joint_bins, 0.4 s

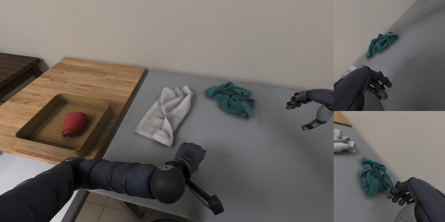R joints 34 98 -36 122 80 -40 20, 477 -376 982, 17 5 -98, 95 25 17, 59, tips 15 10 125, 21 84 126, 4 84 126, -12 85 122, -27 87 109. L joints 38 16 -80 132 -1 -95 60, 350 -67 844, 18 -10 -98, -86 46 -21, 51, tips 15 -10 125, 20 -87 127, 4 -64 119, -12 -68 118, -27 -75 108. Torso joints 643. Base. Head 5 48. Camera 129 7 1353, 67 6 -74, 9 -100 0

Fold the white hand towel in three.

128 128 128 128 128 128 128 158 128 128 128 128 128 128 128 128 128 128 128 128 128 128 128 128 128 128 128 128 128 128 190 128 138 126 125 120 126 129 134 105 130 141 96 132 148 92 128 128 128 128 128 128
